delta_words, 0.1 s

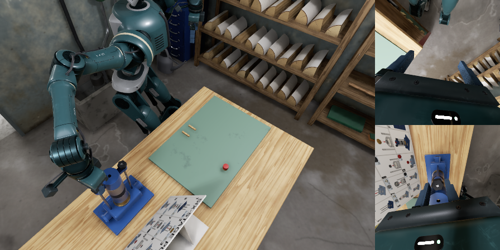R -262 676 276, 0 100 0, -89 0 46, 35. L 49 665 1099, 0 100 0, 16 0 99, 110. Base. Camera 937, 2 79 61, 100 -2 0

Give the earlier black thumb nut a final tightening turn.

R right 0 ccw 20 L right 0 B500500500
